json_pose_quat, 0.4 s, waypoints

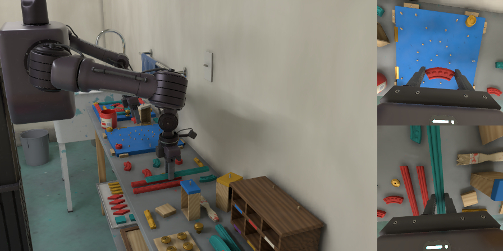R 435 -73 84, 1 0 -100, 1 -100 0, 21. L 451 473 117, 19 -4 -98, 0 -100 4, 74. Base. Camera 48 -1244 719, 34 87 -34, 93 -36 0
{"right": {"position": [0.435, -0.073, 0.084], "rotation": [0.000, -1.000, -0.007, -0.003], "gripper": 0.021}, "left": {"position": [0.451, 0.473, 0.117], "rotation": [0.020, 0.995, 0.001, 0.098], "gripper": 0.074}, "base": [0.000, 0.000, 0.000]}

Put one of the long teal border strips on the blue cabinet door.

{"right": {"position": [0.448, -0.068, 0.075], "rotation": [-0.002, -1.000, 0.002, -0.001], "gripper": 0.000}, "left": {"position": [0.481, 0.474, 0.057], "rotation": [0.020, 0.996, 0.000, 0.088], "gripper": 0.064}, "base": [0.000, 0.000, -0.001]}
